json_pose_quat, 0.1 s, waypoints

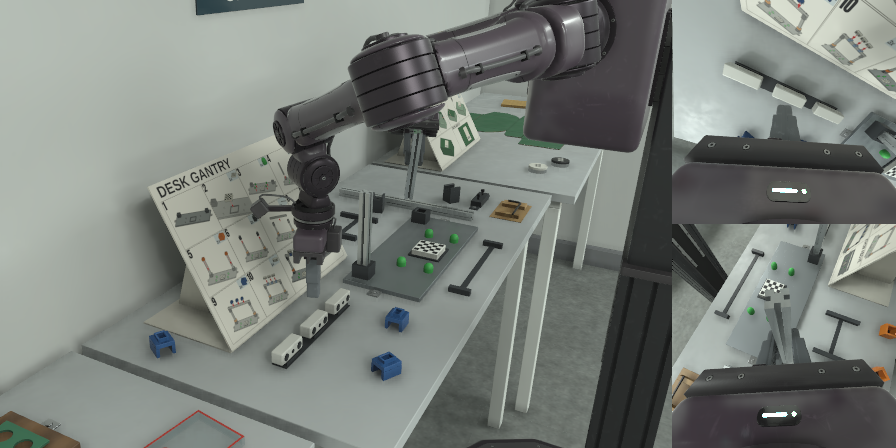R 436 -228 946, -26 62 -74, 90 44 5, 19. L 396 326 872, 0 0 -100, 34 -94 0, 0. Base. Camera -75 1174 1399, 42 -82 -39, -89 -46 2
{"right": {"position": [0.436, -0.228, 0.946], "rotation": [0.292, -0.485, -0.797, -0.209], "gripper": 0.019}, "left": {"position": [0.396, 0.326, 0.872], "rotation": [0.002, 0.985, 0.174, -0.002], "gripper": 0.000}, "base": [0.000, 0.000, 0.000]}

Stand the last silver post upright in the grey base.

{"right": {"position": [0.417, -0.238, 0.947], "rotation": [0.321, -0.596, -0.674, -0.296], "gripper": 0.000}, "left": {"position": [0.396, 0.327, 0.873], "rotation": [0.003, 0.985, 0.172, -0.001]}}
